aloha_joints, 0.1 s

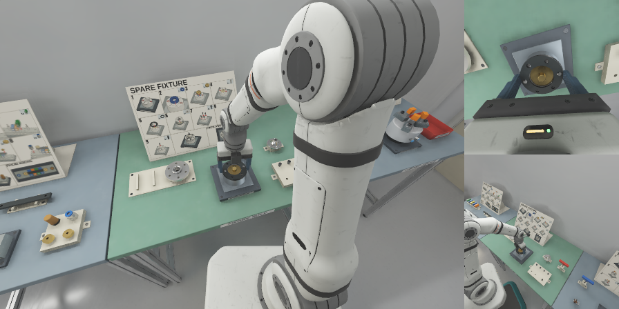R joints -21 13 128 0 39 14, 422 141 923, -1 0 -100, 13 -99 0, 88. Torso joints 462. Camera 1 150 1489, 65 0 -76, 0 -100 0
[-0.369, 0.235, 2.233, 0.005, 0.682, 0.237, 0.80, 0.462]

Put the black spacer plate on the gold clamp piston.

[-0.368, 0.246, 2.236, 0.005, 0.668, 0.237, 0.72, 0.462]
